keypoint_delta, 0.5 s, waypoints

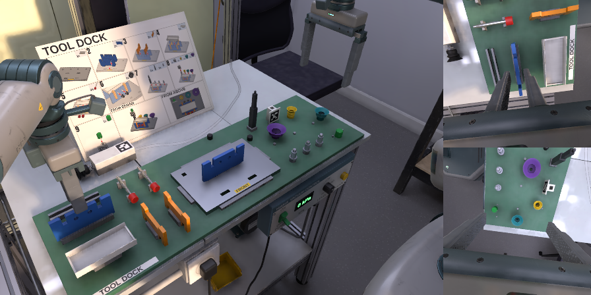R 277 434 824, 0 100 0, -61 0 79, 128. L -275 522 449, 0 100 0, 61 0 -79, 28. Base. Camera 1485, 1 65 76, 100 -2 0

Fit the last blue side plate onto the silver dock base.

R500500500 L502542500500500500500500500 B500500500
